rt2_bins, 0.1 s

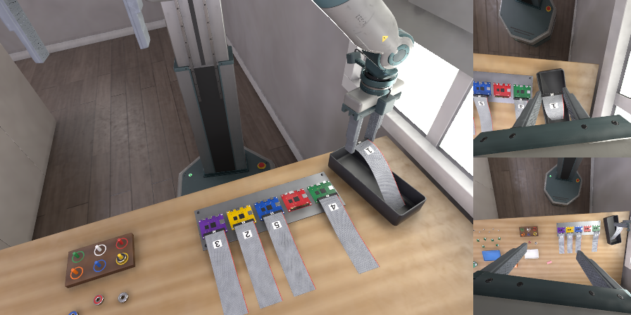R 622 -70 513, 0 0 -100, 0 100 0, 128. L 490 407 116, -1 0 -100, -42 91 0, 55. Camera 1012 109 678, -68 -2 -73, 8 99 -11

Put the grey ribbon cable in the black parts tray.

0 128 128 128 128 128 128 0 126 127 121 126 132 128 166
